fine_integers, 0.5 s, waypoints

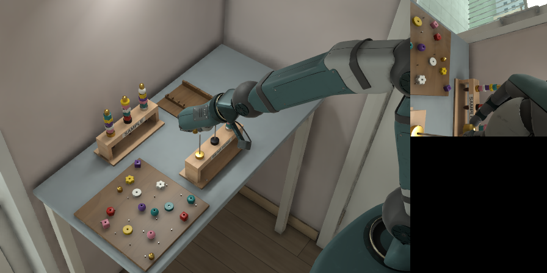R 560 139 188, 39 -32 -86, 63 78 0, 2, tips 15 34 124, 16 59 126, 6 44 68. Base. Camera -91 673 1090, 51 -44 -74, -64 -76 2
56022,13937,18785,8806,24775,-2386,183,1506,3427,12430,1604,5856,12569,633,4365,6846,0,0,0

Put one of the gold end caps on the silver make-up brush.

57094,2670,19515,11521,23748,-3105,44,1606,3984,12262,1704,5254,12369,633,4365,6646,-26,0,-1
